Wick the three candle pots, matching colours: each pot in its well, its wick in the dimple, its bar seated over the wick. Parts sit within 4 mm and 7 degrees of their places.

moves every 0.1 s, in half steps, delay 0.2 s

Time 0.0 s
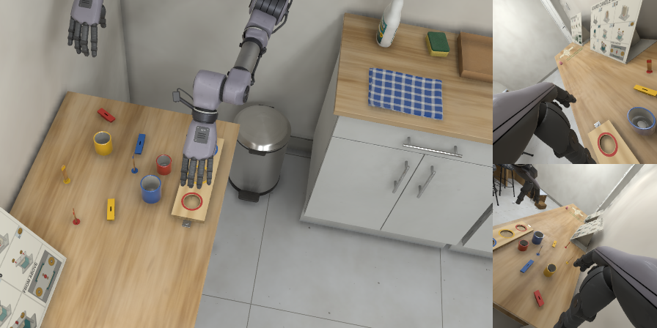C554 R426789557500600500483500401096t515488623i526605624m505606625r484606622l460602603e438757660 L498811469500600500517500599096t515512623i526395624m505394625r484394622l460398603e543754564

hold
B502503505
B507512519
B513524537
B519535553
B522542563
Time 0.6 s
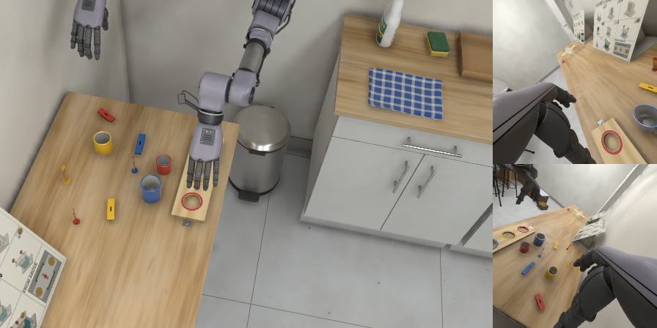C554 R430789553500600500487500401096t515488623i526605624m505606625r484606622l460602603e439757658 L505811467500600500513500599096t515512623i526395624m505394625r484394622l460398603e546754564

B523543566
B522542565
B519536556
B514527541
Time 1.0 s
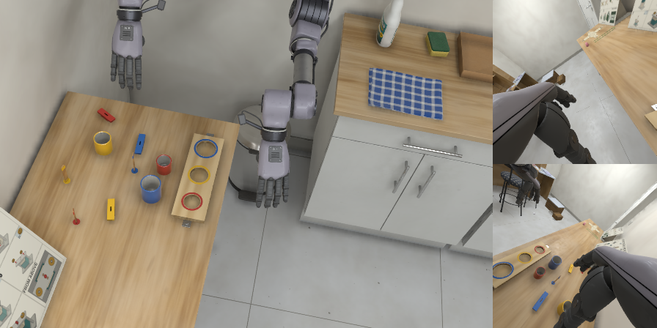C554 R461789527500600500505500400096t515488623i526605624m505606625r484606622l460602603e449757633 L550811456500600500495500600096t515512623i526395624m505394625r484394622l460398603e570754559

B508514522
hold
hold
hold
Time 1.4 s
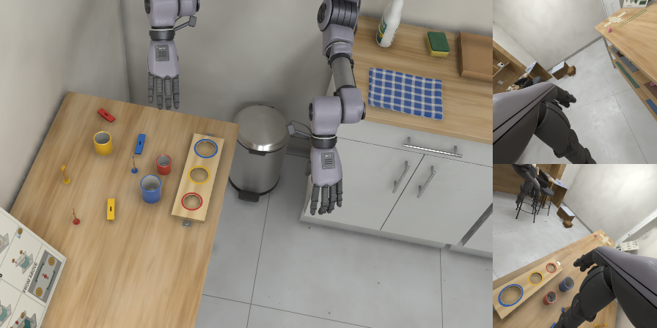C554 R481789514500600500515500401096t515488623i526605624m505606625r484606622l460602603e459757616 L577811453500600500485500599096t515512623i526395624m505394625r484394622l460398603e589754558

hold
hold
hold
hold
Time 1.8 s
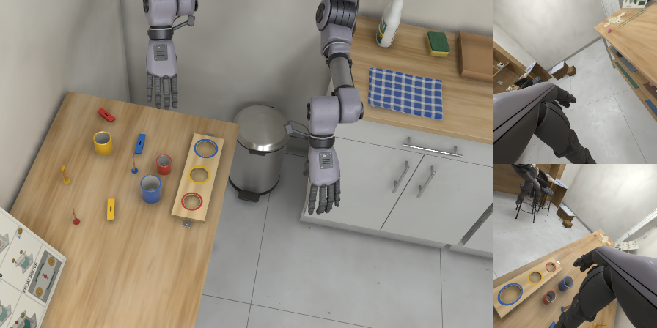C554 R479789515500600500515500401096t515488623i526605624m505606625r484606622l460602603e459757617 L575811454500600500485500599096t515512623i526395624m505394625r484394622l460398603e589754558

Rm500493500r500499500
Rm500467494r502480500l502492504
Rm500444473r504448487l508464505
Ri500499500m500448456r505437457l512440485
Rm500471460r503457447l510446458
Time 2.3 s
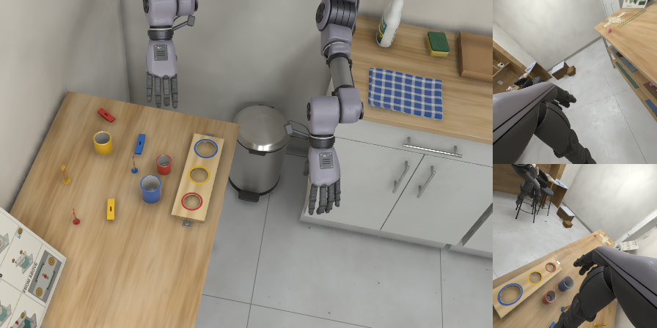C554 R480789515500600500515500401092t515488623i526605624m505585623r485594622l461597606e459757617 L575811454500600500485500599096t515512623i526395624m505394625r484394622l460398603e589754558

Rr501484461l505472454
Rm500498492r500499483l501494473
Rm500500495r500500495l500501490
R497500497t500501500i499494501m500500496r500501497l500501496
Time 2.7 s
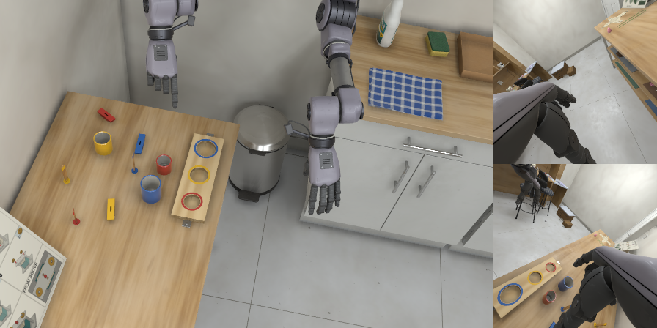C554 R480789515500600500515500401071t515488623i526604625m505544579r489539570l473536566e459757617 L575811454500600500485500599096t515512623i526395624m505394625r484394622l460398603e589754558

R482500486t500505501i499491501
R460500470t500508501i499492501
R433504452500498500500t500509501i500494500
R414512440500496500500t500507500i500495500
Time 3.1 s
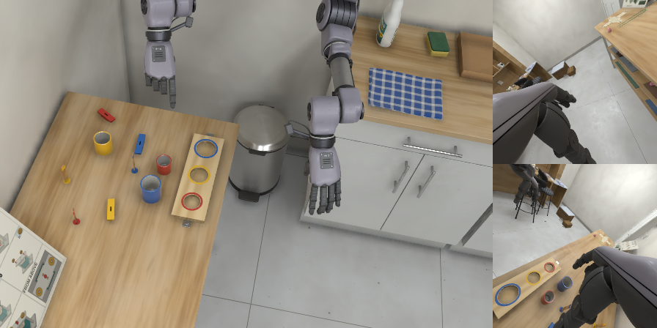C554 R477789513500600500515500401064t515491624i525597626m505544575r489540566l473537560e455756615 L575811454500600500485500599096t515512623i526395624m505394625r484394622l460398603e589754558

R407528444t500506500i500496500
R408546458500498500500t500505501i500495501l500500499
R416566482500498500500t500517501i499483500m500500497r500500498l500500498
R422582502498498500500t500501500i500499500m500500499r500499500l500500499
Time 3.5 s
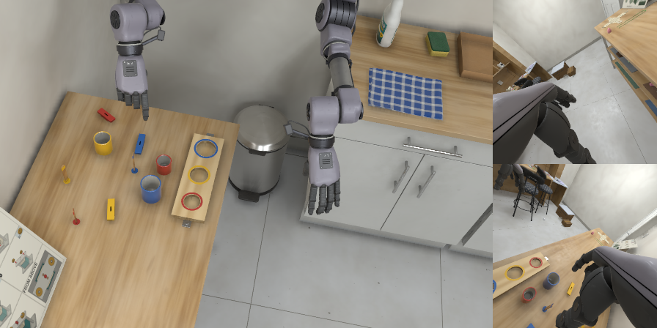C554 R460793502500600500517500401052t515500624i525591626m505543575r489540566l473538560e428739603 L575811453500600500485500599096t515512623i526395624m505394625r484394622l460398603e589754558

R435592519498498500500m500500501r500500501
R445598529498498500500m500500502r500500501l500500501
R450600534500496500500m500500501
R451602538t500499500i500502500
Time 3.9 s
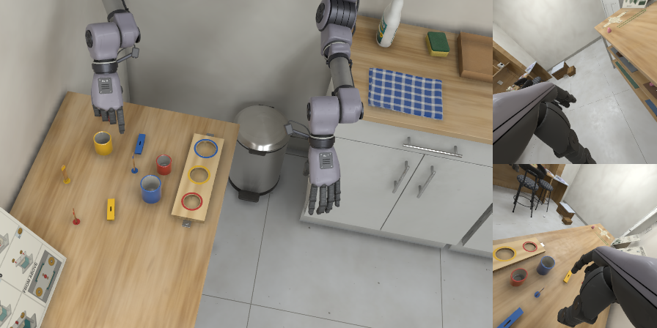C554 R444810502500600500519500402047t515504625i524588626m505543574r489540566l473538559e424735602 L575811454500600500485500599096t515512623i526395624m505394625r484394622l460398603e589754558

R451598538500498500500i500501500
R455594535
R462578529499498502500
R474556520
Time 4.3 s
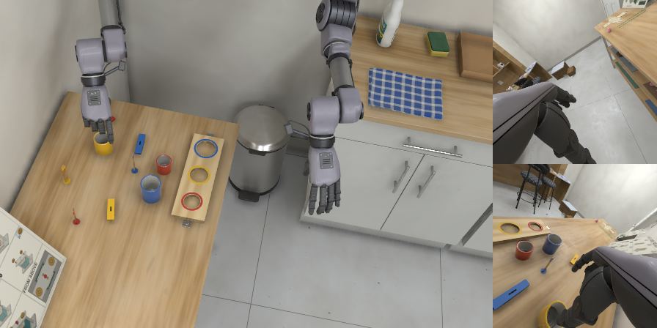C554 R434831510501600500521500402050t515502624i524590626m505543574r489540566l473538559e431742604 L575811454500600500485500599096t515512623i526395624m505394625r484394622l460398603e589754558

R484530512
R495510503
hold
hold
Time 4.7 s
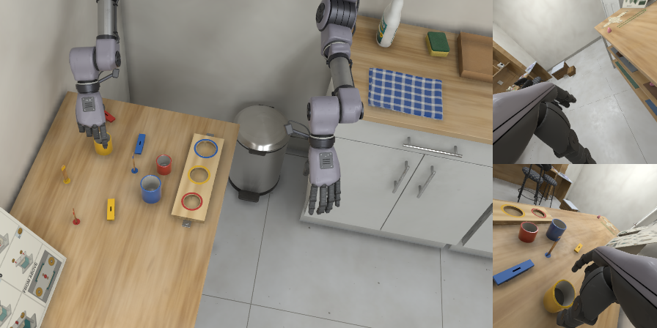C554 R429841514500600499521500402050t515502624i524590626m505543574r489540566l473538559e435746603 L575811454500600500485500599096t515512623i526395624m505394625r484394622l460398603e589754558

R498518500t500501500i500499500
R496536501t500504500i500496500
R498544500
R500542500502498500500t500504500i500496500
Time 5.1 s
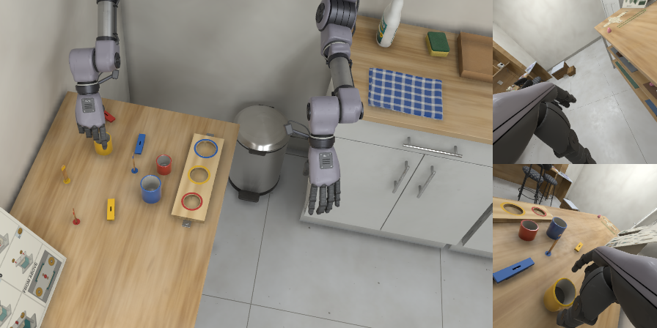C554 R429844514500600500521500402049t515502624i524590626m505543574r489540566l473538559e436747602 L575811454500600500485500599096t515512623i526395624m505394625r484394622l460398603e589754558

R500530500t500505500i500495500
R500516500500500500500t501519499i499482498m500500497r500500498l500500498
R498508500t500501500i500500499m500500499r500500499l500500501
Ri501505500m500500501r500500501l500500501
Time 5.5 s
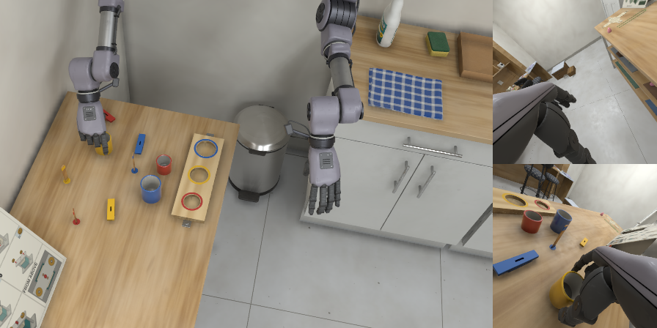C554 R429851514500600500522500402040t515508624i524584626m505543574r489540566l473538559e440751597 L575811453500600500485500599096t515512623i526395624m505394625r484394622l460398603e589754558

R500500500t500492500i501509501m500500502r500500501l500500501
Ri500503501m500500501
Rt500501500i500497500
Rt499506500i499492500
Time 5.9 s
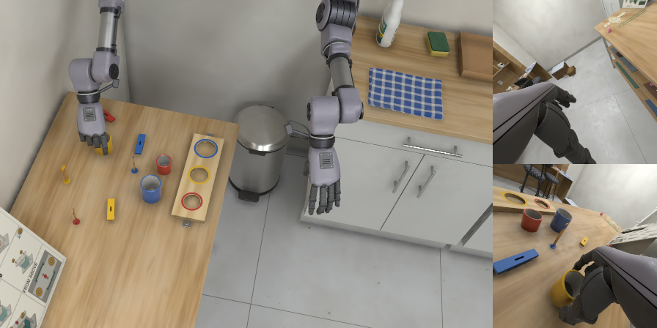C554 R429852514500600500522500402041t515508625i524586626m505543574r489540566l473538560e441752597 L575811454500600500485500599096t515512623i526395624m505394625r484394622l460398603e589754558

Rt500509500i499490500
Rt500510500i500494500
Rt500508500i499495500
Rt500500499i500495499
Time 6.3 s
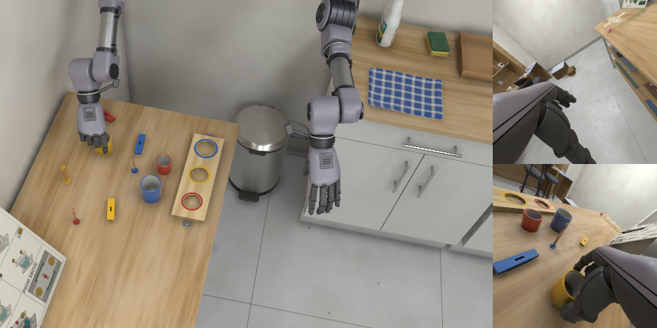C554 R429852514500600500522500402032t515514625i523578626m505543574r489540566l473538560e441752597 L575811454500600500485500599096t515512623i526395624m505394625r484394622l460398603e589754558

Rt501505499i499488498m500500497r500500498l500500498
Rt502512498i499482496r500500497
R500496500t502516498m500500497r500500497l500500497
R500476498t502520497i499483496m500500497r500500497
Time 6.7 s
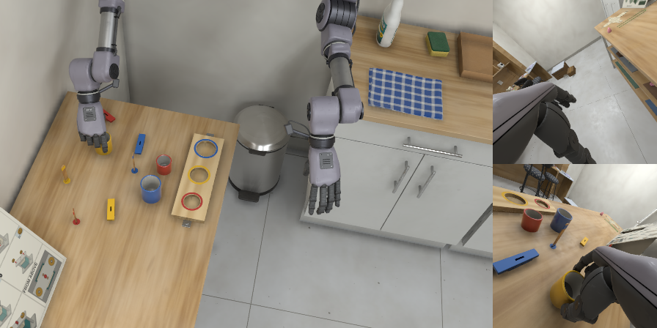C554 R429852514500600500522500402031t515513624i523575625m505543573r489540565l473538559e441752597 L575811454500600500485500599096t515512623i526395624m505394625r484394622l460398603e589754558

R501452498500498500500m500500497r500500497l500500498
R511426495500494500500m500500497r500500497l500500498
R529410491500492500500m500500497r500500497l500500498
R554412483500492500500
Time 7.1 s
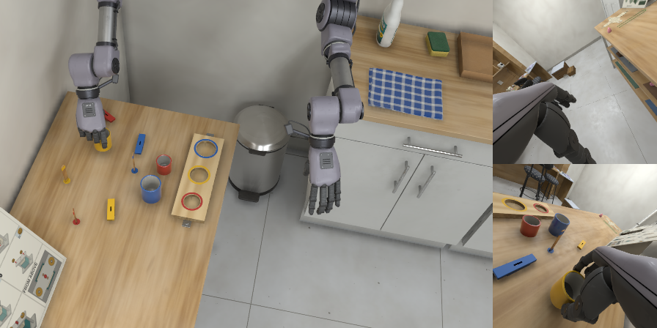C554 R429845514500600500523500403029t514514624i523574625m505544569r489540561l473538556e438749600 L575811454500600500485500599096t515512623i526395624m505394625r484394622l460398603e589754558

R575426477500492498500m500500497r500501497l500501498
R594448472500492498500
R602468470500492500500m500500497l500501498
R605484467500492500500m500501498r500501499l500501498
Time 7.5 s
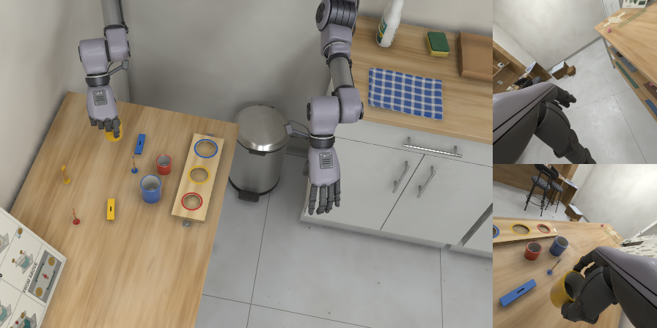C554 R441828510500600500529500404029t514514624i523574625m505544566r488541558l473538554e432743605 L575811454500600500485500599096t515512623i526395624m505394625r484394622l460398603e589754558

R605494467500492498500
R607498467500490498500
R606500469500490500500m500501499r500501499l500501499
R605502467500492500500
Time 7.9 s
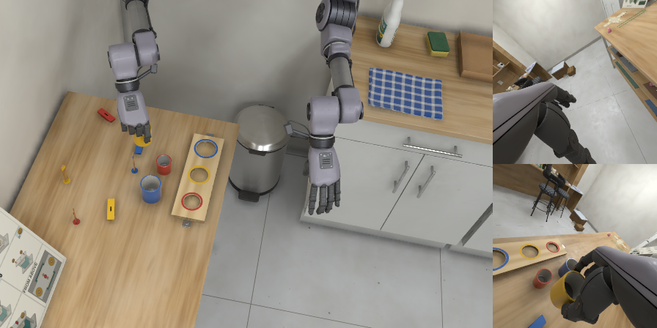C554 R463825503500600500534500406030t514514624i523574625m505544563r488542556l472539552e447755604 L575811454500600500485500599096t515512623i526395624m505394625r484394622l460398603e589754558

R605508467500492498500
R603522468500492498500
R598538471502492500500
R581560477500492500500
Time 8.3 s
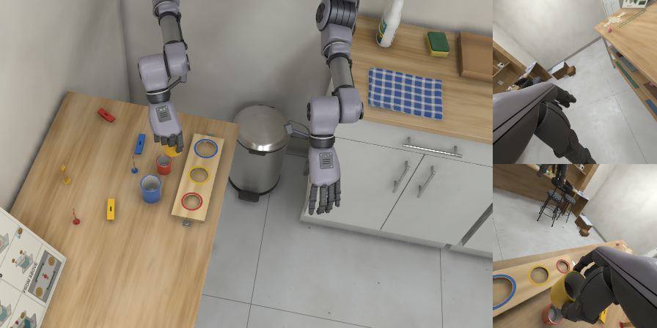C554 R485826497500600500540499408030t514514624i523574625m505545563r488543556l472540551e470765599 L575811454500600500485500599096t515512623i526395624m505394625r484394622l460398603e589754558

R563574481500492500500
R537570489500494500500
R515554494500496500500t504519497
R502530500
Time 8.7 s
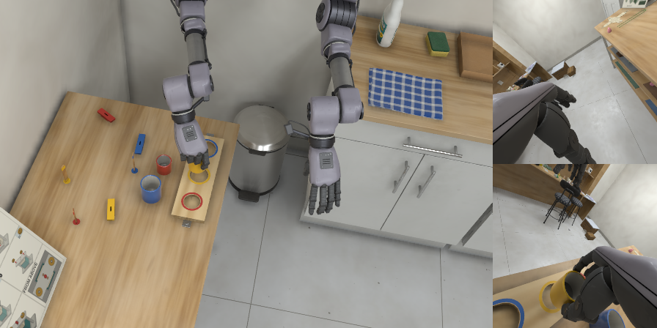C554 R501839492500600501545500411030t514514624i523574625m505545563r488543556l472540551e489769591 L575811454500600500485500599096t515512623i526395624m505394625r484394622l460398603e589754558

hold
hold
hold
hold
hold
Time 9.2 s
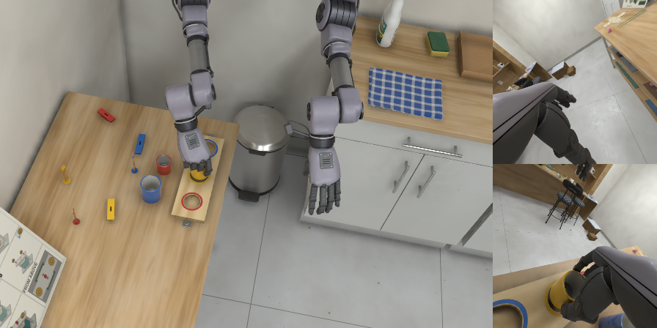C554 R502845492500600500546500411030t515514624i523574625m505545563r488543556l472540551e491769588 L575811454500600500485500599096t515512623i526395624m505394625r484394622l460398603e589754558

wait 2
R498508500
R496516501
R496520499
R498522499
R500520498
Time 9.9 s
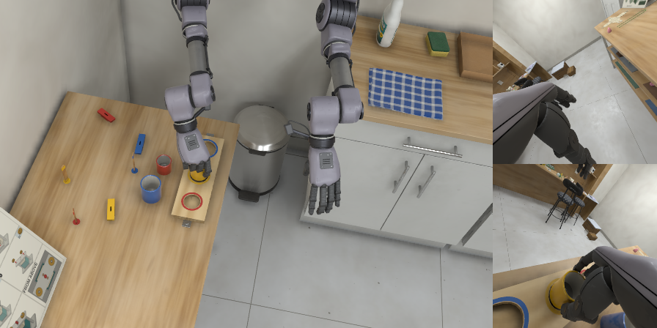C554 R502847492500600500546500411030t515514624i523574625m505545563r488543556l472540551e491769587 L575811454500600500485500599096t515512623i526395624m505394625r484394622l460398603e589754558

R500516500
hold
Rt503518498
hold
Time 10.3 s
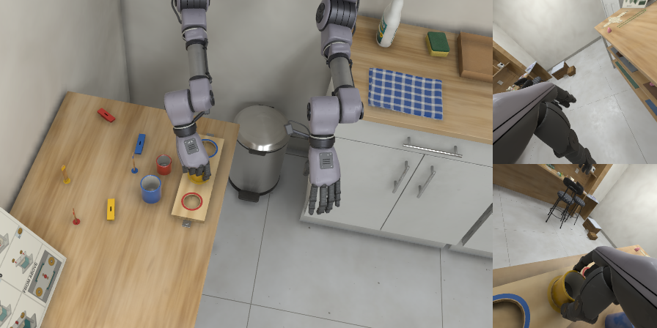C554 R502851492500600500546500411030t515514624i523574625m505545563r488543556l472540551e491769585 L575811454500600500485500599096t515512623i526395624m505394625r484394622l460398603e589754558

hold
Rt501509499i499491499
Rt500500499i500500501
R500500502t500499500i500501500
R500498500
Rt500499500i500500499
R500496500i500501500
Rt500495500i500505500m500500501r500500501
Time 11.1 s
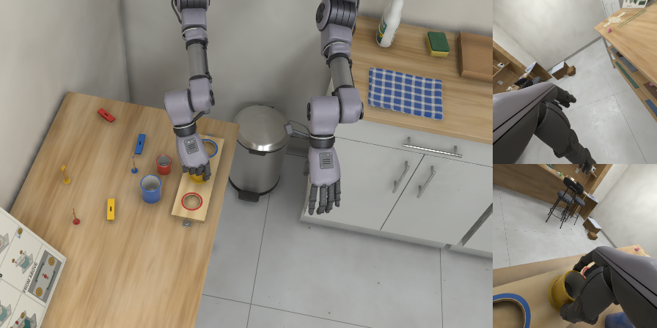C554 R502850492500600500546500411033t515512624i523576626m505545563r488543556l472540551e491769585 L575811454500600500485500599096t515512623i526395624m505394625r484394622l460398603e589754558

R500496500t500493500i501510500m500499505r500498505l500499504
R502490500t500493500i501510500m500499506r500497506l501497505
R500480500t500497500m500500506r500498507l501498506
R500466500m500500506r500499506l500499505
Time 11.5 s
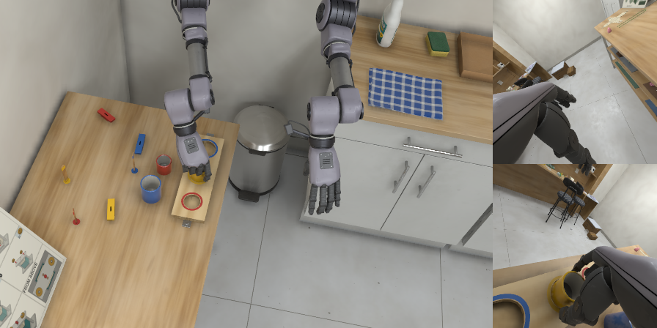C554 R502850492500600500546500411042t515507624i524583626m505545565r488541558l472539553e491769586 L575811454500600500485500599096t515512623i526395624m505394625r484394622l460398603e589754558

R496454499m500499505r500500504
R477446505m500499504l500500502
R450446514l500500501
R423462520
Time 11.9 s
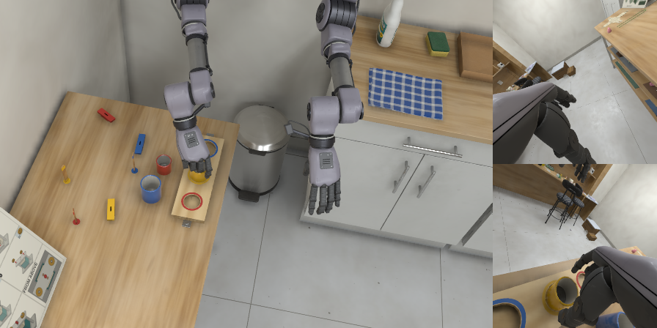C554 R501842492500600500546500411045t515505624i524587626m505544573r489540565l473538559e490769588 L575811453500600500485500599096t515512623i526395624m505394625r484394622l460398603e589754558

R410486521
R409512523500502500500
R417530521r500500501
R444542515
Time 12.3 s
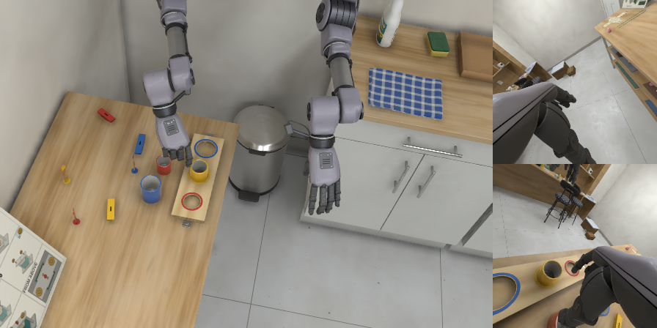C554 R485836496500600500546500411045t515505624i524587626m505544574r489540565l473538559e476767594 L575811454500600500485500599096t515512623i526395624m505394625r484394622l460398603e589754558

R473542506
R492526502
R498510500
hold
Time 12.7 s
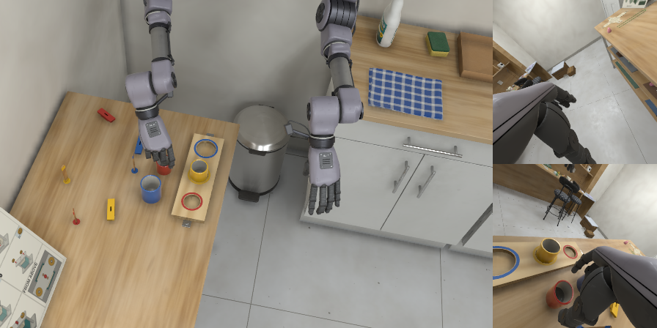C554 R475844498500600500545500411045t515505624i524587626m505544574r489540566l473538559e467765594 L575811453500600500485500599096t515512623i526395624m505394625r484394622l460398603e589754558

hold
R502508500t501502500i500498500
R503518497t500501500i500499500
R503534497t501512500i499488500m500500499r500500499l500500499
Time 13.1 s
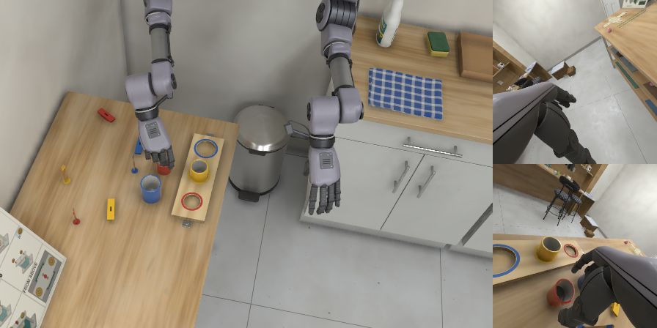C554 R475844498500600500545500411045t515505624i524587626m505544574r489540566l473538559e467765594 L575811454500600500485500599096t515512623i526395624m505394625r484394622l460398603e589754558

R502542500t500501500i500499500m500500501r500500499l500500501
R500538502t500501500i500499500
R500524500t500498500m500500501r500500501l500500501
R500514500r500500501
